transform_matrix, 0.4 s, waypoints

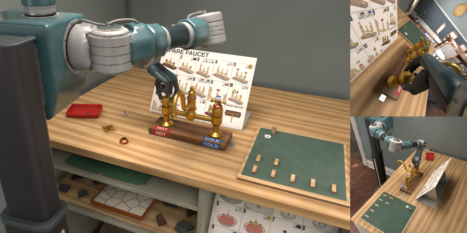R 497 -183 1006, -1 0 -100, -8 -100 0, 31, tips 15 23 124, 24 68 126, 6 69 125, -10 40 63, -21 39 58. Base. Camera -636 -498 1512, 87 22 -45, 25 -97 2
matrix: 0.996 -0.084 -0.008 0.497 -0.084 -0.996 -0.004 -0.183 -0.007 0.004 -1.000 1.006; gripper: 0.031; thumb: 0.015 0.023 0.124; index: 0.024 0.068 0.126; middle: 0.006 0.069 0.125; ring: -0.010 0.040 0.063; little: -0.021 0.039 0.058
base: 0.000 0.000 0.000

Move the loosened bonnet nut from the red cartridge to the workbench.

matrix: 0.867 0.498 -0.009 0.497 0.498 -0.867 -0.003 -0.183 -0.009 -0.002 -1.000 1.006; gripper: 0.015; thumb: 0.016 0.034 0.122; index: 0.023 0.059 0.124; middle: 0.006 0.064 0.124; ring: -0.010 0.040 0.059; little: -0.020 0.039 0.055
